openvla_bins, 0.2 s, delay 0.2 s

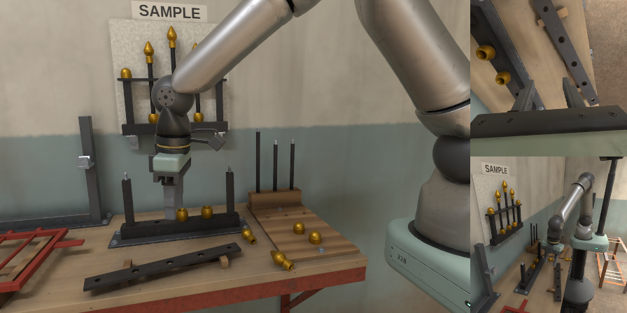R -125 104 550, -5 96 26, -4 26 -96, 45. Base. Camera 312, -1 -98 -19

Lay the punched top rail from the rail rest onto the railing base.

128 146 120 124 99 118 105 128 128 128
